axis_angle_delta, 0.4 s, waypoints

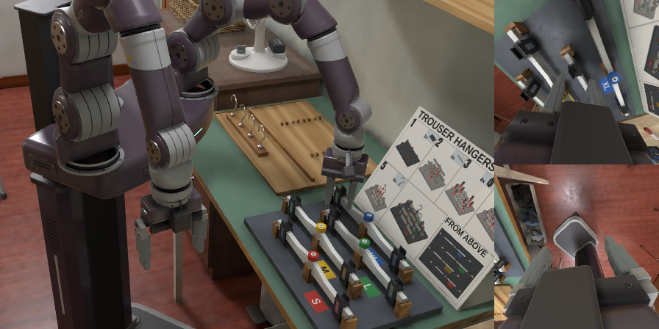R 310 -279 211, 0 0 -100, -52 -85 0, 94. L 482 158 123, 1 0 -100, 98 20 1, 39. Base. Camera 780 -980 931, -36 76 -53, 89 46 6

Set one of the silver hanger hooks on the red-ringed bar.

right position: 0.0 0.0 0.0; rotation: -0.79 -0.62 0.02 0.1
left position: -4.3 3.4 0.0; rotation: 0.00 0.04 -1.00 18.1
base: 0.0 0.0 0.0
